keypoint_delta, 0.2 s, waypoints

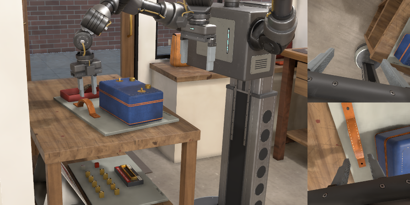R -244 489 1667, 6 100 4, 84 -7 55, 41. L 139 295 1354, 0 100 0, -59 0 81, 110. Base. Camera 586, 1 30 95, 100 -2 0

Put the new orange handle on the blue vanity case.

R501500500501501499501500500 L501500500 B500500500
